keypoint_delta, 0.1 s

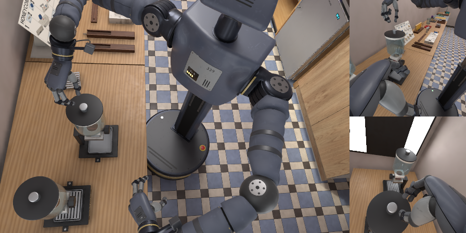R -230 777 389, 23 96 -15, -46 -3 -89, 25, tips 15 27 124, 24 66 126, 6 67 125, -10 40 66, -21 39 60. L 54 838 99, 39 76 52, 74 8 -67, 76, tips 15 -1 124, 23 -92 125, 7 -92 126, -10 -40 65, -21 -39 59. Base. Camera 2020, 13 91 40, 99 -15 0

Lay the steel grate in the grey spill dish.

R488507512490502486500502509t500507498i500496499m500497499r500500499l500501500 L500500500500500501500500501t500500500i500500500m500500500r500500500l500500500 B500500500
